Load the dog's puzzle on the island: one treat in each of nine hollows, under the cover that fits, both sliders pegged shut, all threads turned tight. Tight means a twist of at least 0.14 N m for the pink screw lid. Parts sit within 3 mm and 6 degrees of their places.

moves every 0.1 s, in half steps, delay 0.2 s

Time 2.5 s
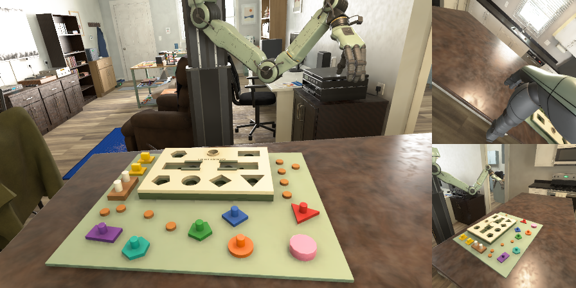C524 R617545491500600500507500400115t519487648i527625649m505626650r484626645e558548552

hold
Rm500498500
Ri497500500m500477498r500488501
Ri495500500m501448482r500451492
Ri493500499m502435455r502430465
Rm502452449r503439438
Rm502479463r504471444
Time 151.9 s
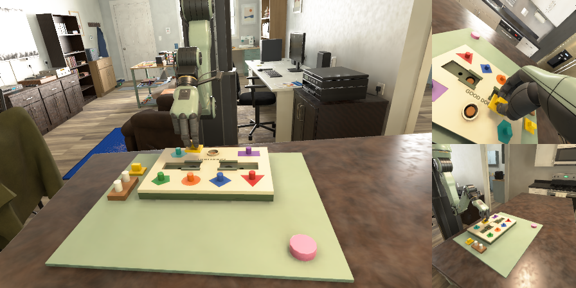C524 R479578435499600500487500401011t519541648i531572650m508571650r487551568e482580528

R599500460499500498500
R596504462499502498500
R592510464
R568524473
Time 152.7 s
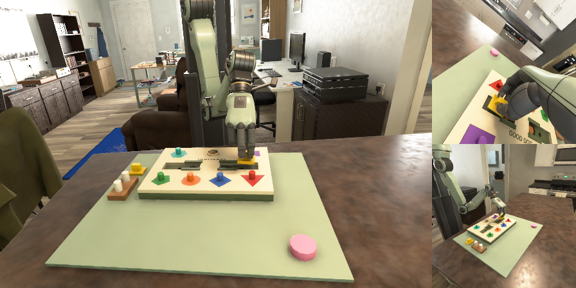C524 R517584420499600500484500401011t519541648i531572650m508571650r487551568e493577515

hold
R500500500500498500500
R500502500500490500500
R500504500500486500500
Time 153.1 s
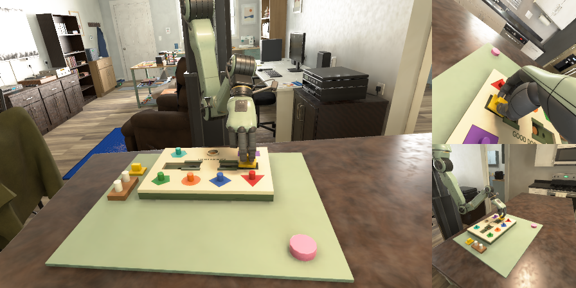C524 R517585420500600500485500401011t519541648i531572650m508571650r487551568e492578517

R498508501
R500510500500498500500
R501510502
R501510502
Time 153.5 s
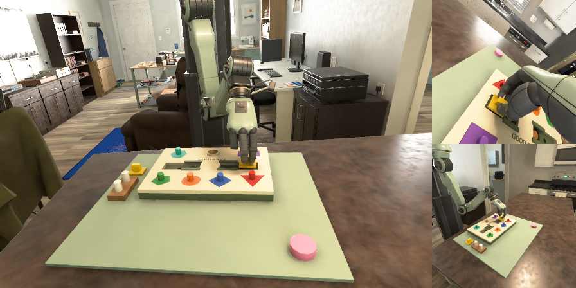C524 R517587420500600500491500400011t519541648i531572650m508571650r487551568e491578518

R500510500
R500508500
R500504500
hold
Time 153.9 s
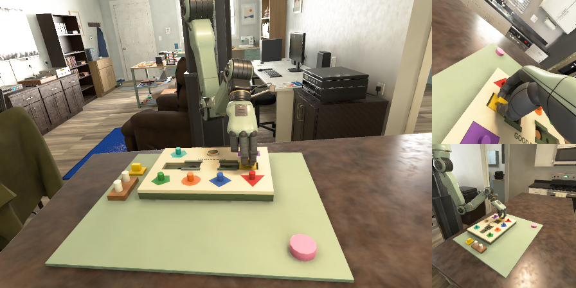C524 R517589420500600500492500400011t519541648i531572650m508571650r487551568e491578519

hold
R494500501
R488500502
R480500502
R476500502
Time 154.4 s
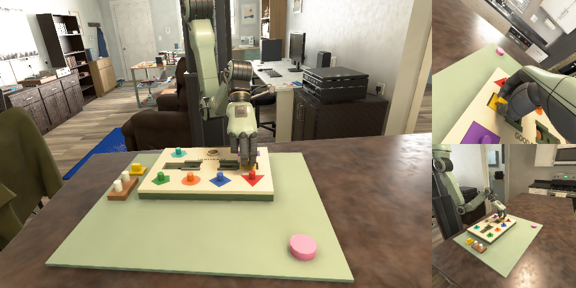C524 R516589421500600500491500400011t519541648i531572650m508571650r487551568e490578519

R472500504
R471500505
R470500503
R470500503
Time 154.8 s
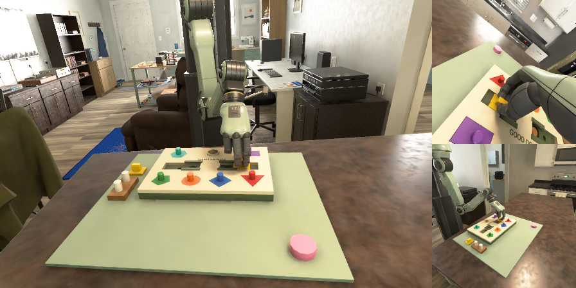C524 R512589421500600500492500400011t519541648i531572650m508571650r487551568e489579521

R471500502
R476500502
R480500502
R485500502
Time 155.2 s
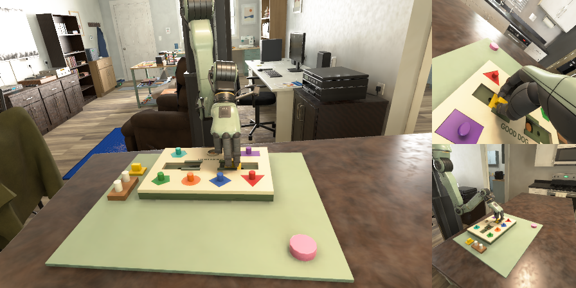C524 R504589422500600500492500400011t519541648i531572650m508571650r487551568e487579522

hold
R498500501
hold
hold
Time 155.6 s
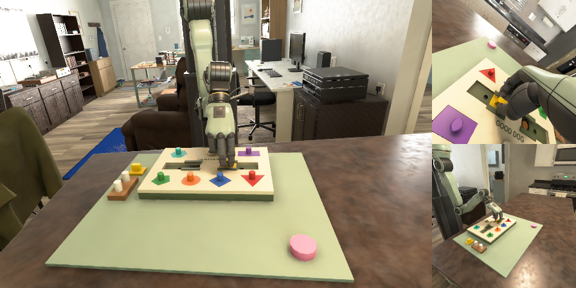C524 R502589422500600500492500400011t519541648i531571650m508571650r487551568e486579523

Rt501507498i499496499m500496499
Rt499500500i500499500m500499500
R498500501500502500500t500499500i500501500m500501500
hold
Rt500499500i500501500m500501500
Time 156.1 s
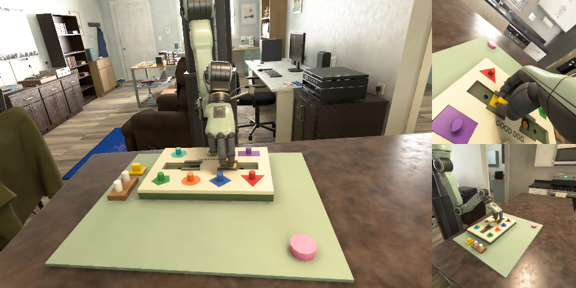C524 R502589422500600500491500400013t519540649i531572650m508571650r487551568e486579523

R498496501i500502500m500501500
R496478500t500495500i500505500m500506500r500500501
R485460502500498500500t500492500i500508500m500509500r500498506
R451466507t500492500i500508500m500509500r500499506
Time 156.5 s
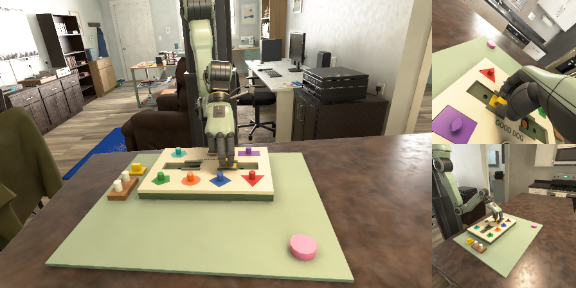C524 R501587422500600500491500400018t519538649i531575650m508574650r487551568e486579522

R416482513500500500500r500499507
R397494517500502500500r500499506
R393498519r500499505
R393500519500502500500
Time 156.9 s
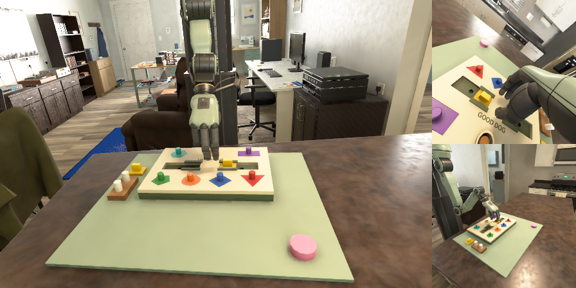C524 R485582425500600500491500400034t519530649i531583650m508583650r487549576e483579522

R393500519501504502500r500500502
R393500517
R393500517501502502500
R393500519
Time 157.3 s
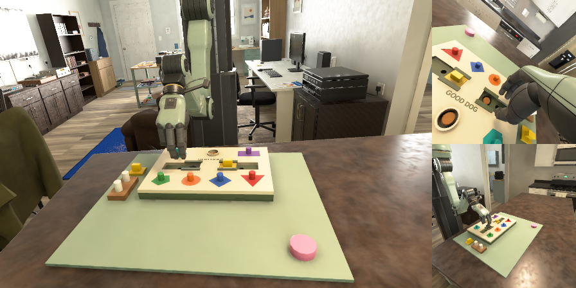C524 R465582429500600500489500401034t519530649i531583650m508583650r487548579e479579524

R395500518501502502500
R397506517
R403518516500504500500
R433532512
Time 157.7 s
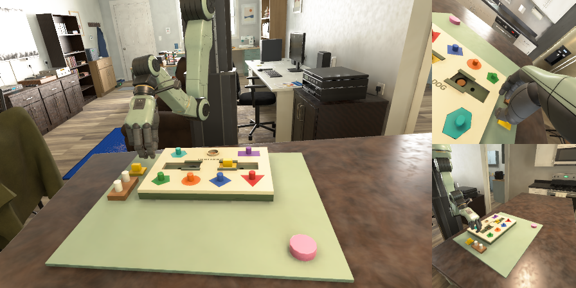C524 R438583433500600500488500401034t519530649i531583650m508583650r487548580e471578522

R466540505
R489528501
hold
hold
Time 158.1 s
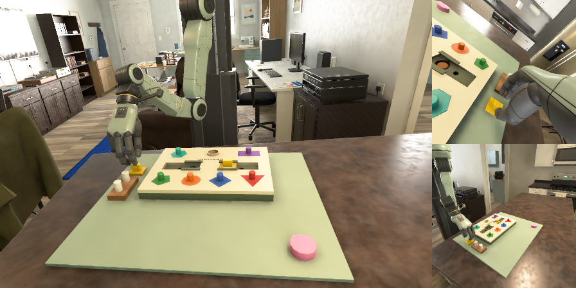C524 R428589435501600500487500401034t519530649i531583650m508583650r487548580e469579523

hold
R500508500501496502500t500502500i500498500m500498500
R501518502501494502500t500505500i500495500m500494500
R501520502500496500500t500505500i500495500
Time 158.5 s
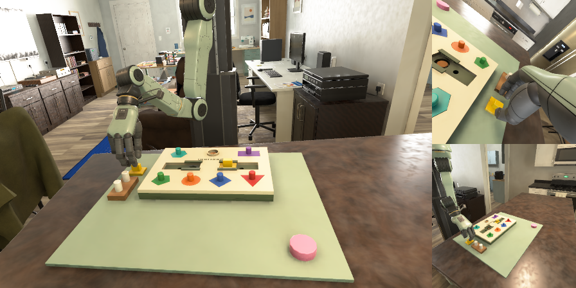C524 R428590435500600500488500401034t519530649i531582650m508583650r487548580e470579524

R500518500t500505500i500495500m500494500
R500514500t500504500i500495500m500494500
R500510500t500504500i500495500m500494500
Rt500504500i500494500m500494500
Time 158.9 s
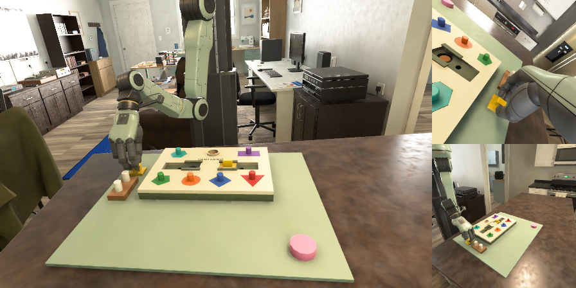C524 R428594435500600500490500401021t519536649i531576650m508575650r487548580e471579526

Rt500504500i500494500m500494500
Rt500499500i500494500m500497500
Rt500504499i500498499m500498499
Rt501511497i499497498m499496497r500500497
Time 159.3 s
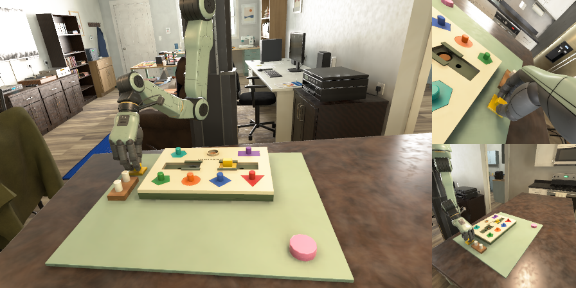C524 R428595435500600500490500401013t519538649i531570651m508570651r487548580e471579526

Rt502517495i499496498m499494497r500500496
Rt502517495i499494498m499493497
Ri499492498r500500496
R500496500
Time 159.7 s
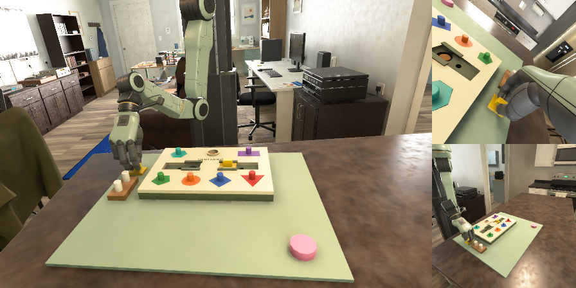C524 R428595435500600500490500401011t520540648i531571650m508570650r487548577e471579526

R502478499i498492497m500492496r500500497
R508458498500502500500r500501497
R530442492
R554440486500502500500m500493497r500501497
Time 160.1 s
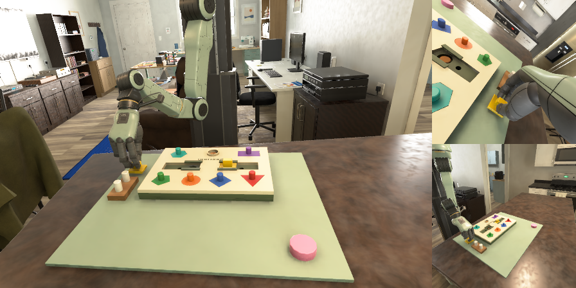C524 R429592435500600500490500401011t520540648i531570650m508569650r487548573e470579525

R576456480500504500500
R590478477500504500500t501515495r500501497
R596494475
R591504478500502500500
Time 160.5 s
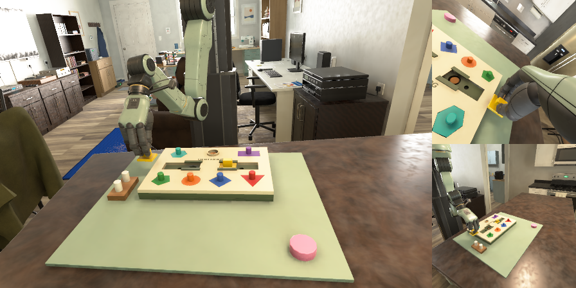C524 R445581431499600500487500401011t520540648i530570650m509569650r487550569e473578521

R563518485r500501499
R536528491499502498500
R514520497
hold
